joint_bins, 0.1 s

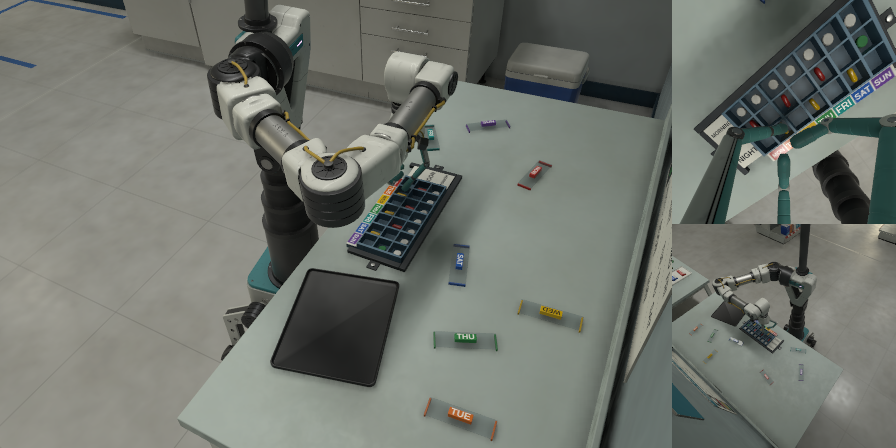R joints 93 42 -84 123 -90 95 68, 379 -83 897, 0 0 -100, -97 -24 0, 8, tips 0 0 199, 14 8 146, -14 8 146. Torso joints 284. Base. Camera 668 -1089 1744, -32 67 -68, 93 37 -7

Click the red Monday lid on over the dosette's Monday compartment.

126 128 127 128 126 127 129 13 128 128 128 128 128 128 128 128 128 128 128 128 128
